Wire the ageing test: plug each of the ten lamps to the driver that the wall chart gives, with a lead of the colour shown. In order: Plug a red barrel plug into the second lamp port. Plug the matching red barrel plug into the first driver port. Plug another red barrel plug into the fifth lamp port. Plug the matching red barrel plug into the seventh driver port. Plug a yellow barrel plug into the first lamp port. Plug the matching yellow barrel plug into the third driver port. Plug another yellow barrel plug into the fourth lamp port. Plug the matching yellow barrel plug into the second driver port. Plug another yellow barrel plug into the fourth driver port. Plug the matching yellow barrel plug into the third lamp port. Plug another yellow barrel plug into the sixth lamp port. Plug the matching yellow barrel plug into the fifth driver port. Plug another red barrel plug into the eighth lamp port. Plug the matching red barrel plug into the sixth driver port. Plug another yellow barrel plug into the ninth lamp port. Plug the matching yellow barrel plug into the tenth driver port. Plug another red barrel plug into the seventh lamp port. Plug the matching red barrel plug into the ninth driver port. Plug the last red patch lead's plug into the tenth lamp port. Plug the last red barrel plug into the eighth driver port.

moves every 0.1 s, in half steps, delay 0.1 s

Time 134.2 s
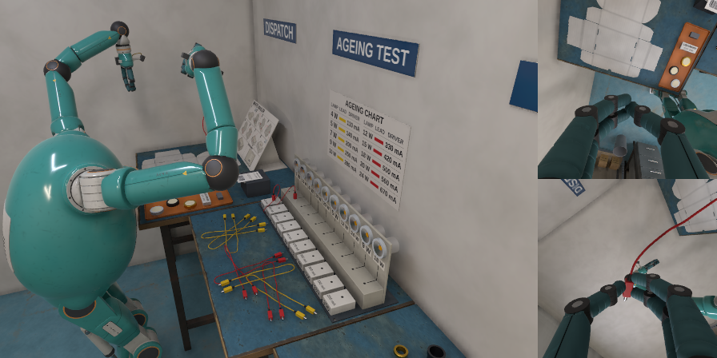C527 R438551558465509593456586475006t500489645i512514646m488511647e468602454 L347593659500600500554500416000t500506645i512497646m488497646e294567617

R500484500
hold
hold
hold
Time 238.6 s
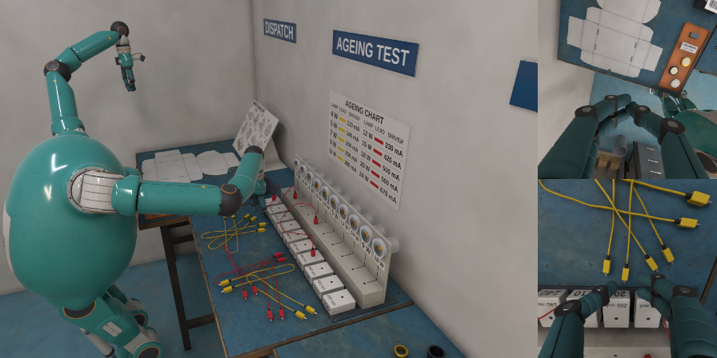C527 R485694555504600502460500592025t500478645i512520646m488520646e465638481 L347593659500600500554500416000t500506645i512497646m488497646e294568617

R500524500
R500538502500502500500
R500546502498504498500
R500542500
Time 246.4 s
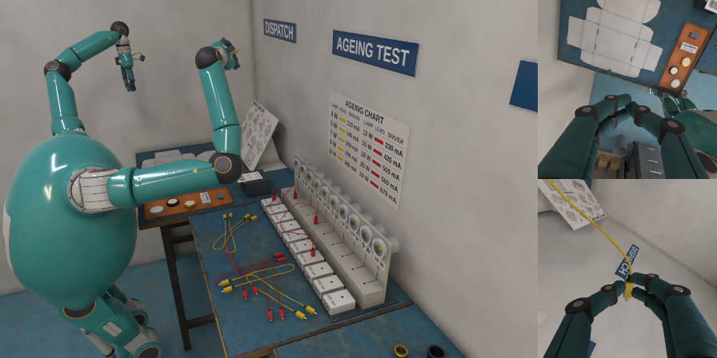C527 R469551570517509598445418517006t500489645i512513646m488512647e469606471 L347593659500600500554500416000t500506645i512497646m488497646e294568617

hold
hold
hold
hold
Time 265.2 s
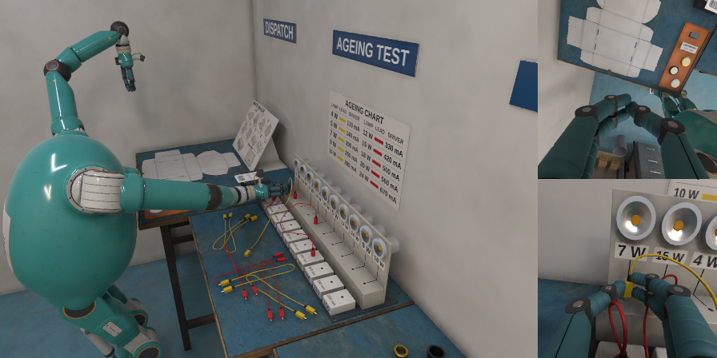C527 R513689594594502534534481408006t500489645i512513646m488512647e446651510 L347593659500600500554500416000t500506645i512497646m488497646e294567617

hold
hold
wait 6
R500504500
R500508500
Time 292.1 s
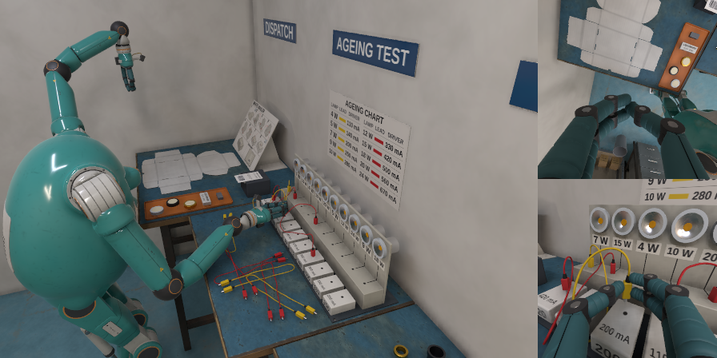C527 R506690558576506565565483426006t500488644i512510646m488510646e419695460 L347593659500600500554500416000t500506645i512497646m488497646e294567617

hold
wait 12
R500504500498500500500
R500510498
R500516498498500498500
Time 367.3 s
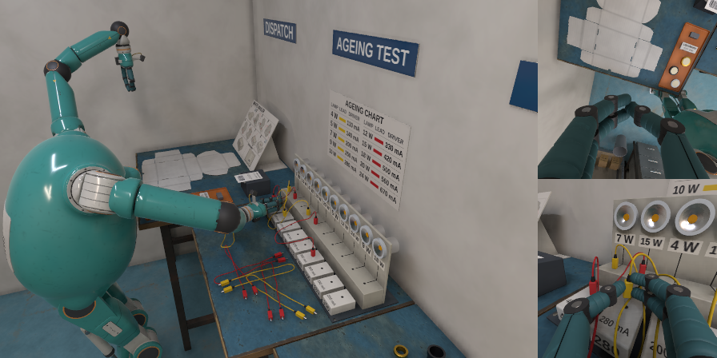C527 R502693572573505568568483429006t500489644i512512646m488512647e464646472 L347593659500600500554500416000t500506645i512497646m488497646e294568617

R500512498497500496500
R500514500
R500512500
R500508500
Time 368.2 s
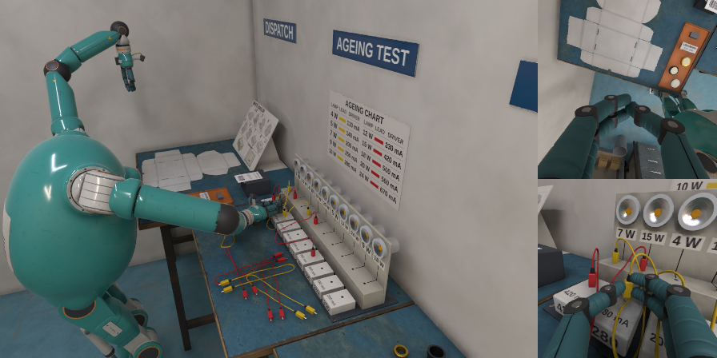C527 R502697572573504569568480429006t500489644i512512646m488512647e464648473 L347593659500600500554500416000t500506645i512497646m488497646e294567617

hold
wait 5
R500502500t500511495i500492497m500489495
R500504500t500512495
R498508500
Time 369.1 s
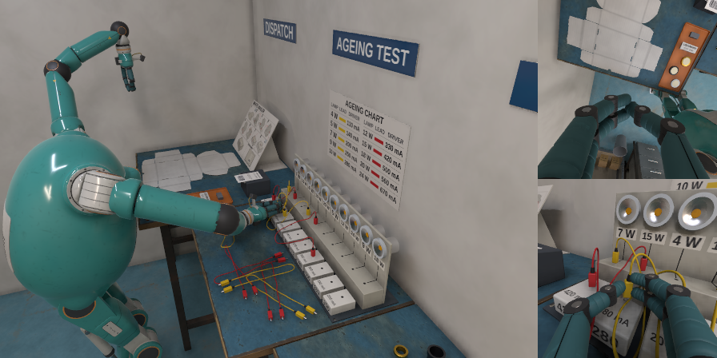C527 R502697572573504569568480429006t500489644i512512646m488512647e463648473 L347593659500600500554500416000t500506645i512497646m488497646e294568617

R498512498
R500516498
R500520498
R500522498
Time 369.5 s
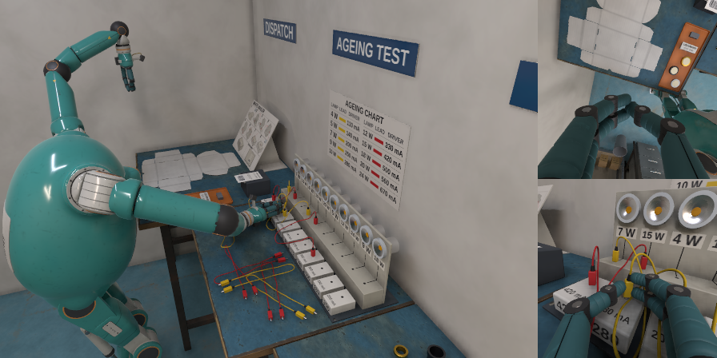C527 R502698572573503569568480429005t500490644i512512646m488512647e463649473 L347593659500600500554500416000t500506645i512497646m488497646e294567617

R500520498
R500516498
hold
R500506498
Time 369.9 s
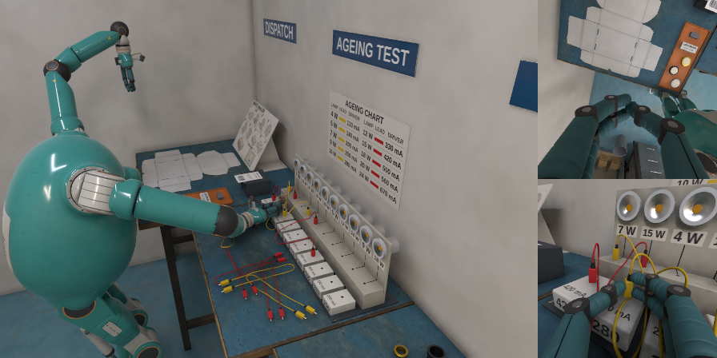C527 R502699572573503569568480429005t500490644i512512646m488512647e463650473 L347593659500600500554500416000t500506645i512497646m488497646e294567617

R500500498498498502500
R500498500
hold
hold
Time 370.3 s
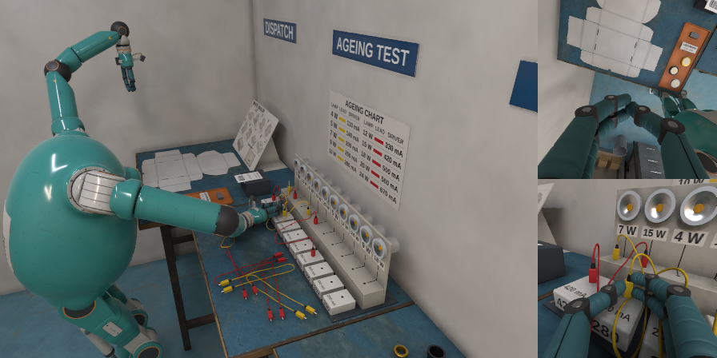C527 R502699572572504569568480430005t500490645i512512646m488512647e463649473 L347593659500600500554500416000t500506645i512497646m488497646e294568617

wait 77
Rt500511495
Rt500509496i500494498m500491496
Rt500500498i500500499m500498498
Rt500492501i500506501m500506500
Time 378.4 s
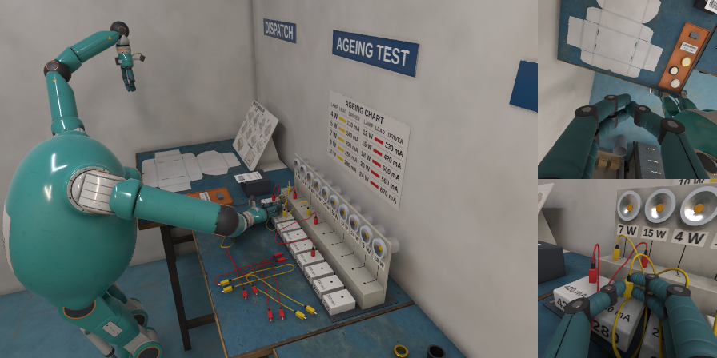C527 R502698572572504569569480430005t500490645i512512646m488512647e463649473 L347593659500600500554500416000t500506645i512497646m488497646e294568617

Rt500490501i500508501m500508500
Rt500490501i500508501m500508500
Rt500495500i500504500
Rt500498500i500501500m500502500
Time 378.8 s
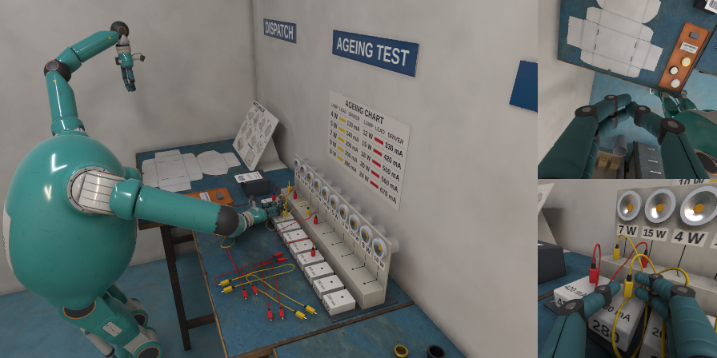C527 R502699572572504569569480430019t500482645i512518646m488517646e463649473 L347593659500600500554500416000t500506645i512497646m488497646e294568617

hold
R500500498
hold
R495498497
R490496492
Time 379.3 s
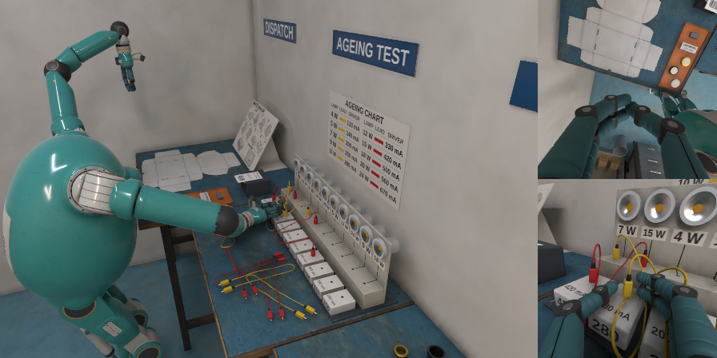C527 R501698572572504569569480430025t500478645i512520646m488521646e463649473 L347593659500600500554500416000t500506645i512497646m488497646e294568617

R489492488
R490490490
R483482487501500504500
R473468479502500510500
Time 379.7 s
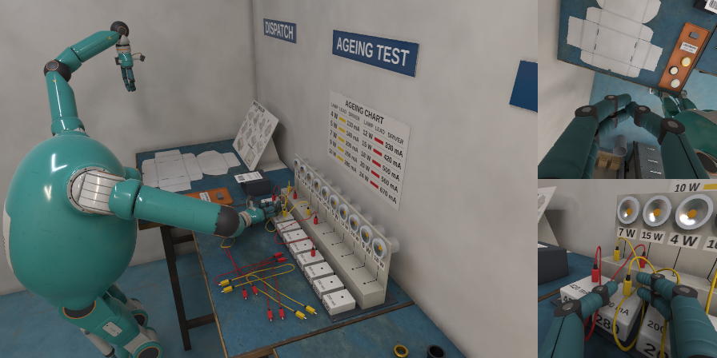C527 R499697569572505569569480430025t500478645i512520646m488521646e464648470 L347593659500600500554500416000t500506645i512497646m488497646e294568617

R466454472507502523500
R462446473510504539500
R461444479511508555500
R462446485513512567500
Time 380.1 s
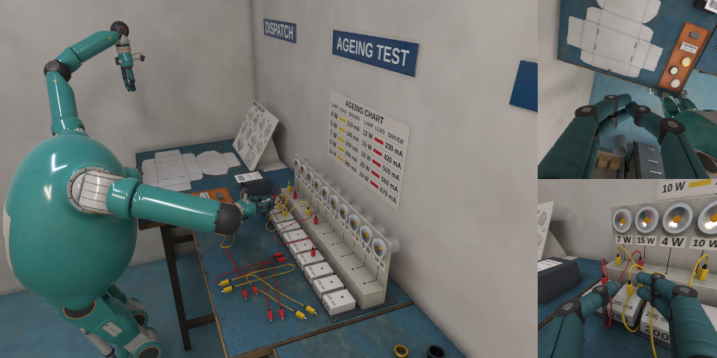C527 R492687564572517568569499427025t500478645i512520646m488521646e466641462 L347593659500600500554500416000t500506645i512497646m488497646e294568617

R464452491514516573500
R462454495514520573500
R457460498512526571500
R453468501510530571500
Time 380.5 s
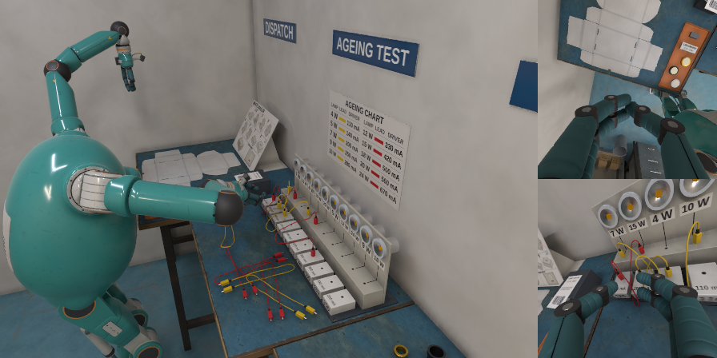C527 R485678562565543563552535422025t500478645i512520646m488521646e469630457 L347593659500600500554500416000t500506645i512497646m488497646e294568617

R450478506508534570500
R449486508503540567500
R449496510501544565500
R449506512498546562500
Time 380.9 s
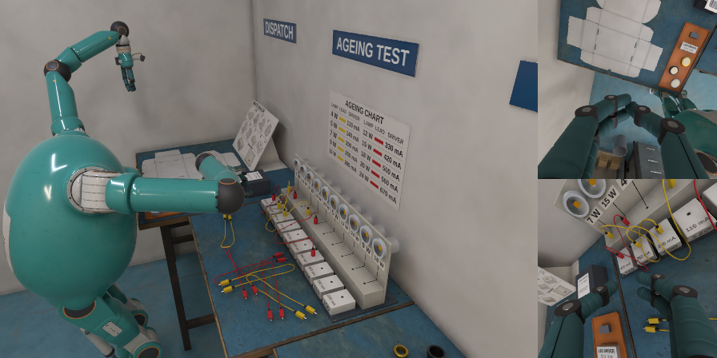C527 R472673563549573549499556417025t500478645i512520646m488521646e469624463 L347593659500600500554500416000t500506645i512497646m488497646e294567617

R451516512495550558500
R454526513493554556500
R460534512490556553500
R465540511485556550500
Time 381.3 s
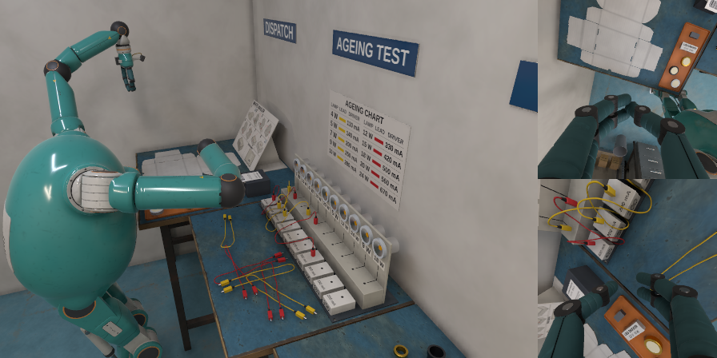C527 R462678565528591530446541427025t500478645i512520646m488521646e469626474 L347593659500600500554500416000t500506645i512497646m488497646e294567617

R471544510483556546500
R478548511482556540500
R483548507482548532500
R489544504486534521500
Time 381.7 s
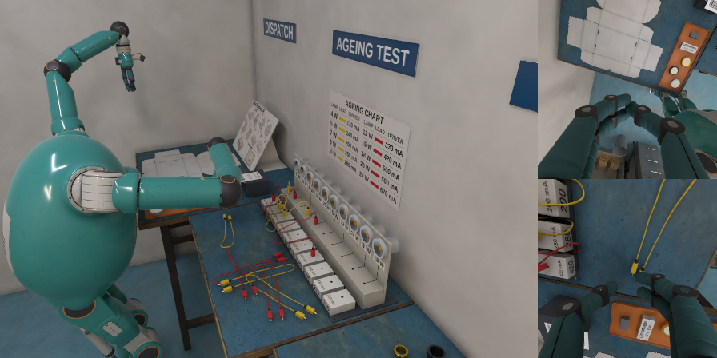C527 R456686566509599512414514451025t500478645i512520646m488521646e465633486 L347593659500600500554500416000t500506645i512497646m488497646e294567617

R495534503490520512500
R498522500495510505500
R500510500
hold
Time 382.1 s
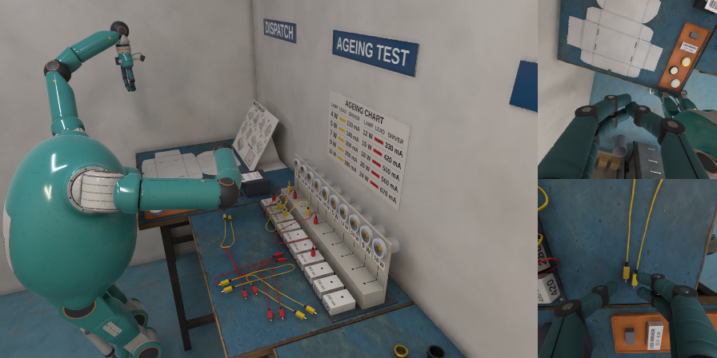C527 R454694567499600504406500467025t500478645i512520646m488521646e463637490 L347593659500600500554500416000t500506645i512497646m488497646e294568617

hold
hold
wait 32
R493506495499502506500t500496500i500504500m500504500
R484512491496504511500t500490500i500511500m500510500
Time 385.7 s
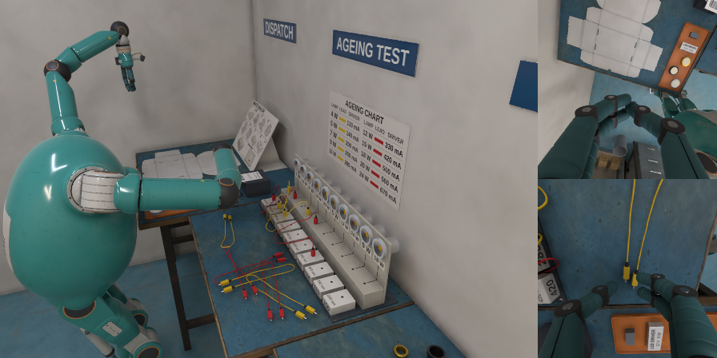C527 R454694567499600504406500467025t500478645i512520646m488521646e463637490 L347593659500600500554500416000t500506645i512497646m488497646e294568617

R478516484493508516500i500510500
R472518483491508518500
R472520481489508518500
R472522483489508516500
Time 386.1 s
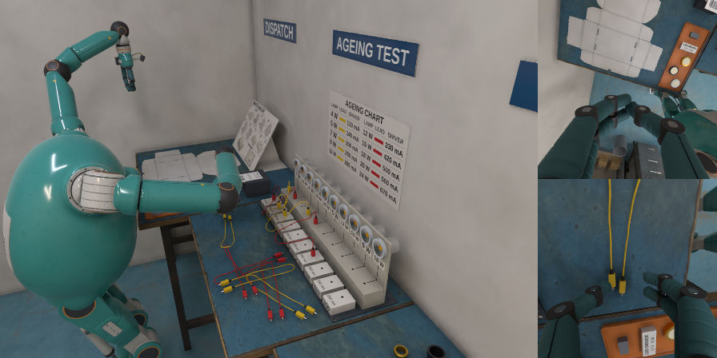C527 R448698563487599499405487472044t500469645i512530647m488530646e462640489 L347593659500600500554500416000t500506645i512497646m488497646e294568617

R481522487492506512500
R491522494497504507500
R497522496
R500520498
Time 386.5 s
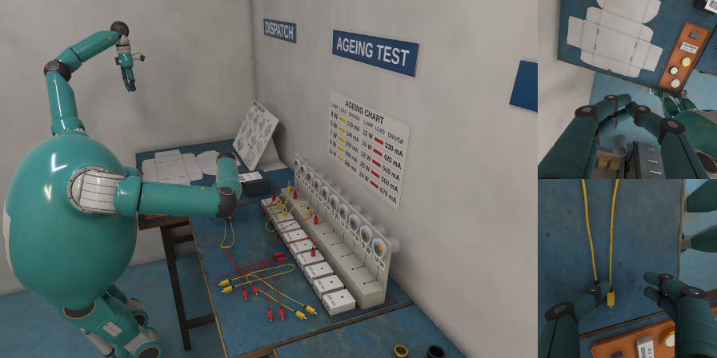C527 R444702561479598495405479477045t500468645i512530647m488530646e461644489 L347593659500600500554500416000t500506645i512497646m488497646e294568617

R500516502
R503512504
R507506507
R510502510
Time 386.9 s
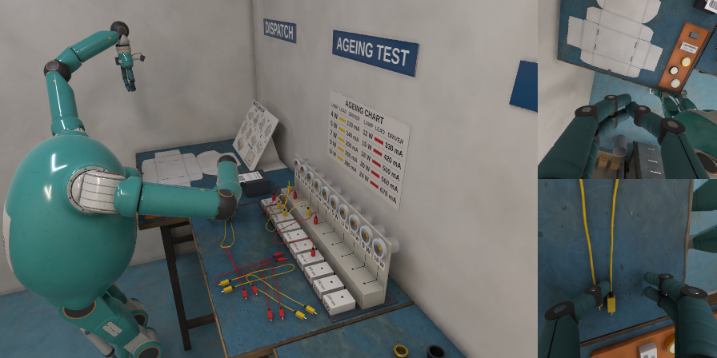C527 R445705561479598495405479477045t500469645i512530647m488530646e461646489 L347593659500600500554500416000t500506645i512497646m488497646e294568617

R513500512
R515498511
R510488510
R505478505
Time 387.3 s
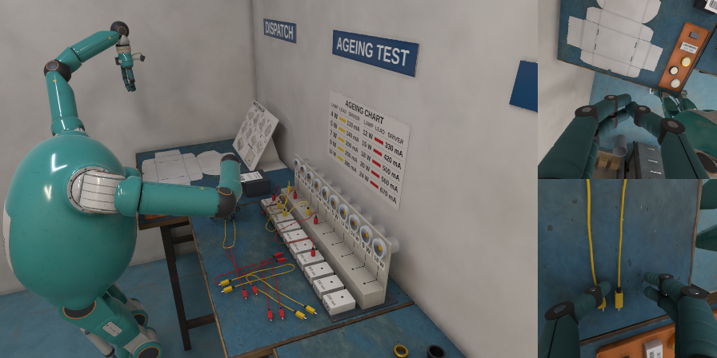C527 R448705563479598495405479477045t500469645i512530647m488530646e460645491 L347593659500600500554500416000t500506645i512497646m488497646e294568617

R504472501501498496500
R506472501504496491500
R513474506507494486500
R520478508509492484500
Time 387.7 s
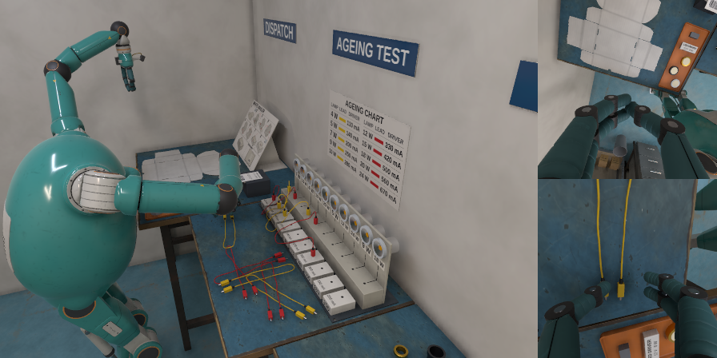C527 R449699564484599497405484474045t500469645i512530647m488530646e461642491 L347593659500600500554500416000t500506645i512497646m488497646e294568617

R520486508509490484500
R518492507509492484500e507482493
R513498506506494487500e505486495
R509500502504496491500
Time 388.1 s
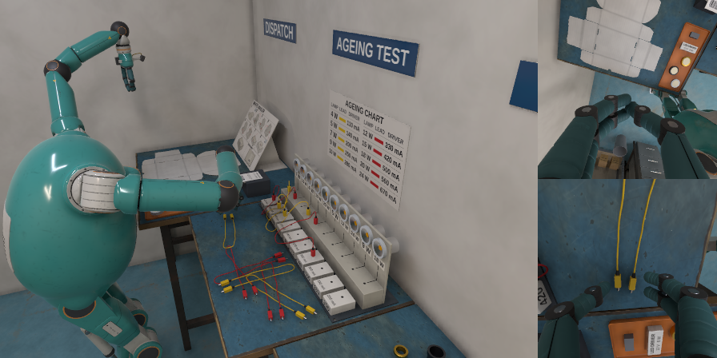C527 R454697566496600503405497468045t500468645i512530647m488530646e462639490 L347593659500600500554500416000t500506645i512497646m488497646e294567617

hold
hold
hold
hold
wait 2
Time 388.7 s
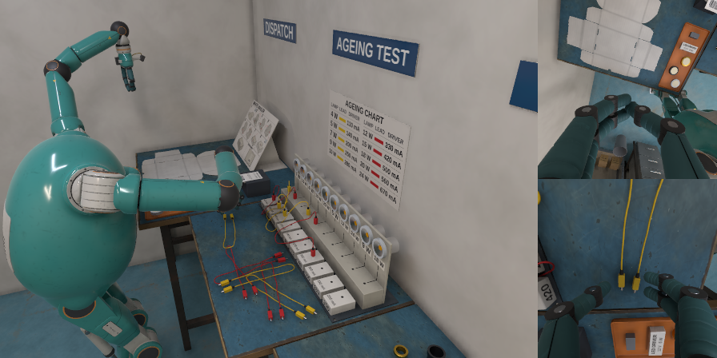C527 R454697566498600504406500467045t500468645i512530647m488530646e463638489 L347593659500600500554500416000t500506645i512497646m488497646e294567617

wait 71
R505510507500496498500t500502500i500498500m500498500
R511520512500492498500t500510500i500490500m500490500
R513528516500488500500t500503500i500497500m500498500
R515530515500488500500t500502500i500498500m500498500
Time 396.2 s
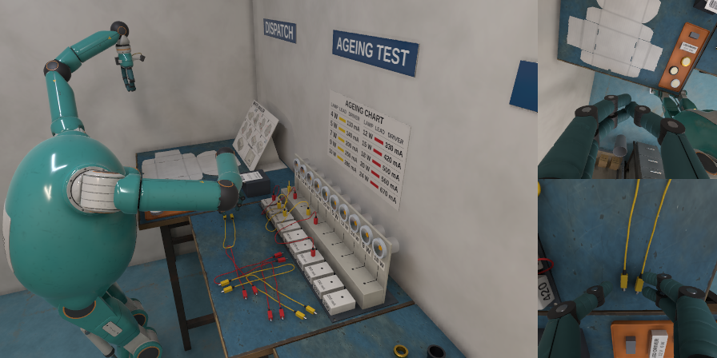C527 R456700568499600504407500463035t500473645i512526647m488526647e462639491 L347593659500600500554500416000t500506645i512497646m488497646e294567617

R510528510t500504500i500495500m500495500
R503520504500498500500t500506499i500495499m500495499
R498514500t500502500i500497500m500497500
R496510499t500502500i500498500m500498500
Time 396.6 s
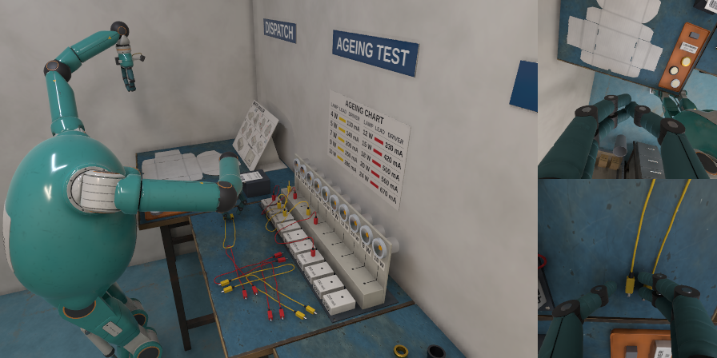C527 R457705569498600503409500459027t500478645i512522646m488522646e461641493 L347593659500600500554500416000t500506645i512497646m488497646e294567617

R498510498t500507498i500494499m500495499
R500514500t500513496i500490497m500492498
R502516500t500512496i500490497m500492498
R502512500t500495502i500503501m500504502
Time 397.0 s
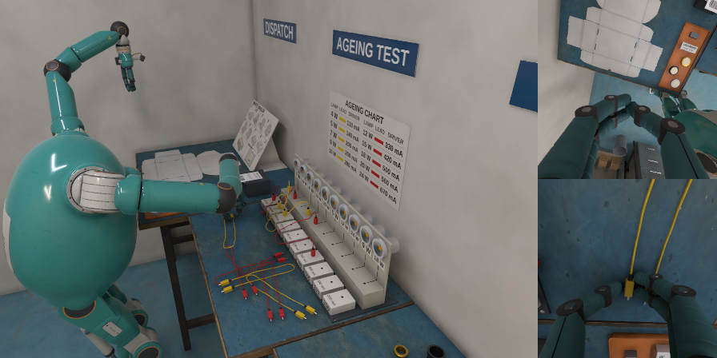C527 R457707569498600503409500459012t500486643i512515645m488515644e460642493 L347593659500600500554500416000t500506645i512497646m488497646e294567617

R502506500m500508503
Rt500489504i500508503m500509504
Rt500495502i500508503m500508503
Rt500495502
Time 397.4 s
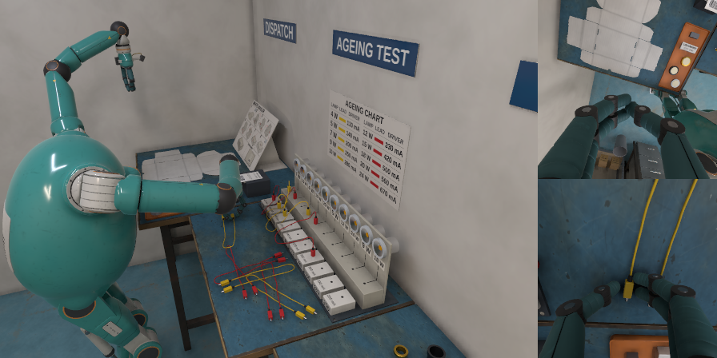C527 R457708570498600504409500459019t500481644i512516645m488518646e460643493 L347593659500600500554500416000t500506645i512497646m488497646e294567617

Ri500507502m500505501
Ri500508502m500505501
hold
Rt500497501
Rt500503500i500500501m500497500
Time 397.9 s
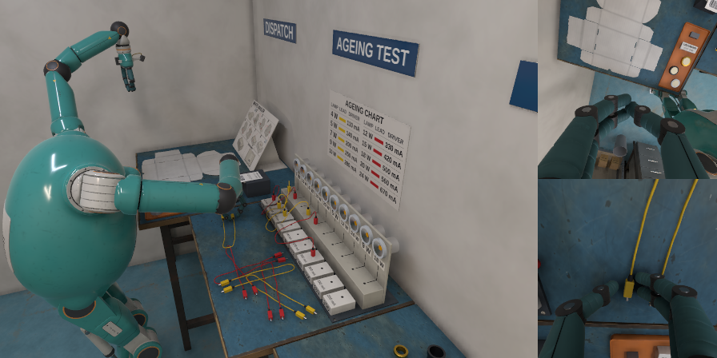C527 R457707570499600504409500459024t500479646i512519646m488521647e460643493 L347593659500600500554500416000t500506645i512497646m488497646e294567617

R500504498t500505500i500492501m500494500
Ri500491501
Rt500506499i500495500m500493499
R502508500t500505500i500494500m500494500
